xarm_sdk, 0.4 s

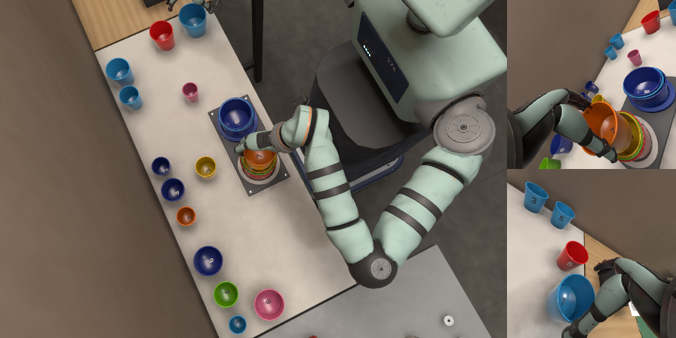R 418 -433 89, 0 0 -100, 84 -54 0, 81, tips 13 -18 100, 18 96 100, 4 96 101. L 436 37 168, 0 0 -100, -92 39 0, 73, tips 12 7 104, 18 -79 106, 3 -79 105. Base. Camera 546 258 1050, -9 -20 -98, -90 44 -1
right.set_servo_cartesian([417.7, -432.8, 88.9, -179.9, 0.2, 57.2])
right.set_gripper_position(850)
right.move_thumb(12.8, -17.6, 99.6)
right.move_index(18.1, 96.5, 100.1)
right.move_middle(3.5, 96.4, 101.0)
left.set_servo_cartesian([435.6, 37.3, 168.2, 179.8, 0.1, -112.9])
left.set_gripper_position(773)
left.move_thumb(12.2, 6.6, 104.4)
left.move_index(17.6, -79.3, 105.9)
left.move_middle(3.0, -79.3, 105.2)
base.move(0.0, 0.0, 0.0)

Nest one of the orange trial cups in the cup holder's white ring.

right.set_servo_cartesian([418.6, -431.2, 89.0, -179.8, 0.2, 56.7])
right.move_thumb(13.7, -17.5, 99.0)
right.move_middle(3.6, 97.3, 101.1)
left.set_servo_cartesian([436.0, 38.9, 167.7, 179.8, 0.1, -112.9])
left.set_gripper_position(612)
left.move_thumb(11.9, -3.0, 106.6)
left.move_index(18.0, -73.5, 106.5)
left.move_middle(3.2, -75.8, 105.1)
base.move(-0.1, 0.0, 0.0)
